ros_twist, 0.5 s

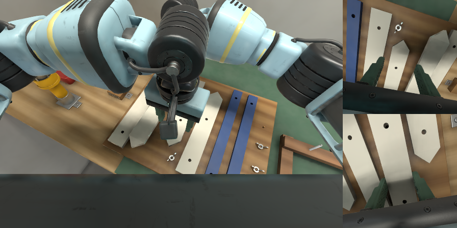R 544 -6 848, -16 7 -99, 46 89 -1, 49. L 368 -9 911, -1 1 -100, 38 92 1, 61. Base. Head 0 60. Camera 197 0 1245, 50 0 -87, 0 -100 0

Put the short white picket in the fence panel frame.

right_twist: {linear: {x: -0.024, y: -0.101, z: 0.073}, angular: {x: -0.01, y: -0.02, z: -0.92}}
right_gripper: {position: 0.039}
left_twist: {linear: {x: 0.000, y: 0.000, z: 0.000}, angular: {x: 0.00, y: 0.00, z: 0.00}}
left_gripper: {position: 0.061}
cmd_vel: {linear: {x: 0.000, y: 0.000}, angular: {z: 0.000}}
head: {pan: 0.00, tilt: 0.00}
